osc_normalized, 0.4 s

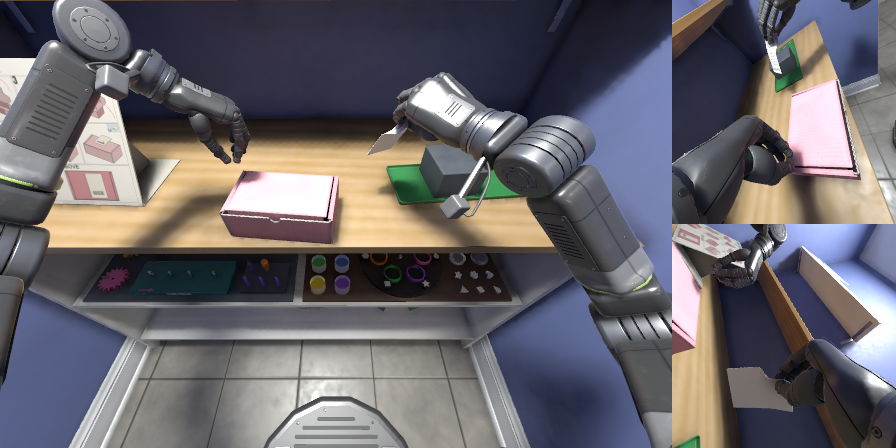R 586 -124 1056, 85 14 -52, 26 74 62, 0, tips 15 43 123, 21 53 125, 4 51 125, -12 46 121, -27 50 109. L 566 204 994, 0 0 -100, -38 92 0, 3, tips 15 -38 124, 21 -55 126, 4 -56 126, -12 -56 122, -27 -58 109. Base. Head 0 40. Camera 156 -1 1266, 65 0 -76, 0 -100 0

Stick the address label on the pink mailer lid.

[-0.169, 0.621, -0.014, -0.083, -0.067, -0.444, 1.00, 0.007, 0.040, -0.018, -0.002, -0.015, -0.007, -0.001, -0.013, -0.011, 0.000, 0.000, 0.000, 0.000, 0.000, 0.000, 0.026, 0.046, -0.007, 0.000, 0.000, 0.000, 0.95, 0.000, 0.000, 0.000, 0.000, 0.000, 0.000, 0.000, 0.000, 0.000, 0.000, 0.000, 0.000, 0.000, 0.000, 0.000, 0.000, 0.000, 0.000, 0.000, 0.000]
